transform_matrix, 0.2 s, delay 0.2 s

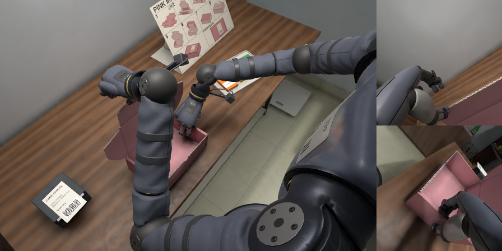R 484 -63 820, 12 0 -99, -12 99 -1, 4, tips 16 39 124, 24 59 124, 6 58 123, -10 44 56, -22 42 51. L 569 106 1113, 33 1 -94, -94 0 -33, 36, tips 14 -21 124, 24 -73 125, 6 -73 125, -10 -40 66, -22 -39 59. Base. Camera 136 355 1648, 36 -43 -83, -78 -63 -2
right matrix: -0.986 -0.116 0.117 0.484 -0.117 0.993 0.003 -0.063 -0.117 -0.011 -0.993 0.820; gripper: 0.004; thumb: 0.016 0.039 0.124; index: 0.024 0.059 0.124; middle: 0.006 0.058 0.123; ring: -0.010 0.044 0.056; little: -0.022 0.042 0.051
left matrix: 0.005 -0.945 0.328 0.569 -1.000 -0.003 0.005 0.106 -0.004 -0.328 -0.945 1.113; gripper: 0.036; thumb: 0.014 -0.021 0.124; index: 0.024 -0.073 0.125; middle: 0.006 -0.073 0.125; ring: -0.010 -0.040 0.066; little: -0.022 -0.039 0.059
base: 0.000 0.000 0.000

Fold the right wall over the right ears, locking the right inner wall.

right matrix: -0.986 -0.117 0.115 0.484 -0.123 0.991 -0.047 -0.063 -0.109 -0.060 -0.992 0.813; gripper: 0.000; thumb: 0.018 0.061 0.114; index: 0.022 0.047 0.120; middle: 0.005 0.052 0.121; ring: -0.010 0.043 0.056
left matrix: 0.013 -0.950 0.312 0.560 -1.000 -0.012 0.005 0.109 -0.001 -0.312 -0.950 1.098; gripper: 0.028; thumb: 0.015 -0.025 0.124; index: 0.024 -0.069 0.125; middle: 0.006 -0.068 0.125; ring: -0.010 -0.041 0.066; little: -0.021 -0.039 0.059
